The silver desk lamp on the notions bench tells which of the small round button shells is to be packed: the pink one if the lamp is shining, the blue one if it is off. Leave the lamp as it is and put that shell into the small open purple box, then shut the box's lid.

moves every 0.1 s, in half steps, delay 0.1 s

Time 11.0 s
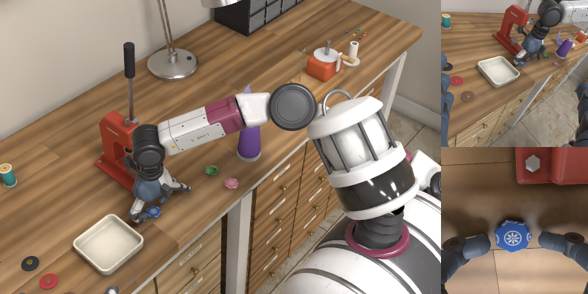C544 R460762462497600505564499577044t500468629i523599632m500530630r477602629e538681465 L437703365501524597597475505126t500576645i523426647m500426647r477426647e490721260

hold
R500502500
hold
hold
Rt500509500i500503497m500493500
Rt500514500m500488500
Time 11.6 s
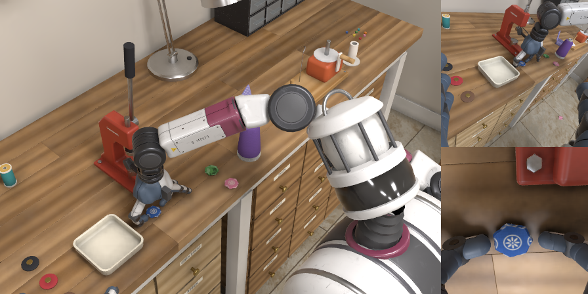C544 R460763462497600505564499577042t500469629i523599632m500529630r477602629e538681465 L437703365501524597597474505126t500576645i523426647m500426647r477426647e490721260

Rm500488500
Rt500500499i500503497m500499499
Rt500499499i500501499m500497498r500497503
Rt500499498i500498502m500496497r500494505
Rt500502499i500496503m500495498r500494505
